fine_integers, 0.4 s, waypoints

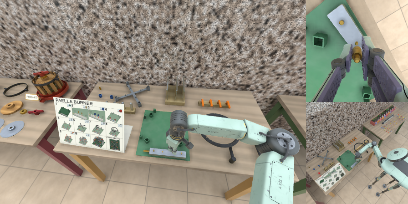R 583 214 91, 0 0 -100, -85 53 0, 15. Base. Camera 250 256 785, 69 12 -72, 14 -99 -3
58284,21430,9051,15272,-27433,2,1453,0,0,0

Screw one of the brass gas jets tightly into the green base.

58284,21430,7251,15273,-27452,-30,48,-32,-33,-1
